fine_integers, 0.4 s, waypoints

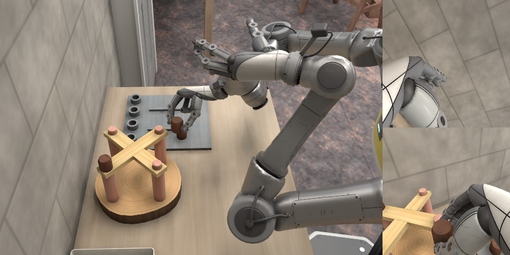R 681 -68 227, 36 53 -77, 83 -55 1, 30, tips 14 25 134, 25 71 135, 6 71 135, -11 47 60. L 552 51 605, 57 -81 11, -81 -53 24, 104, tips 9 10 133, 25 -112 135, 6 -113 135, -11 -113 131. Camera 514 772 1024, 11 -72 -69, -99 -15 0
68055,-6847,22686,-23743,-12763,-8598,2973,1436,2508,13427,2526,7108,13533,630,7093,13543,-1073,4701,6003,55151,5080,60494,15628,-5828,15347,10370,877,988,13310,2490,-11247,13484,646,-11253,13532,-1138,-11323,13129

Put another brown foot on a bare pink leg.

70228,2892,24526,-23223,-13434,-8345,1529,1541,4627,12911,2474,6221,13240,597,5935,13130,-1072,4709,6005,55133,5140,60484,15619,-5835,15348,10370,877,987,13311,2493,-11248,13484,646,-11251,13532,-1140,-11322,13129
